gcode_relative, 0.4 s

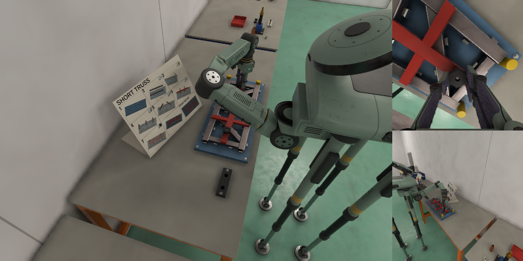R 437 -394 76, 0 0 -100, 54 -84 0, 32. Base. Camera 416 707 919, 16 -63 -76, -97 -24 0

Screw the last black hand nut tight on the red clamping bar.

G91 G1 X0.2 Y0.3 Z-0.2 A0.0 B0.0 C-47.3 S23.3
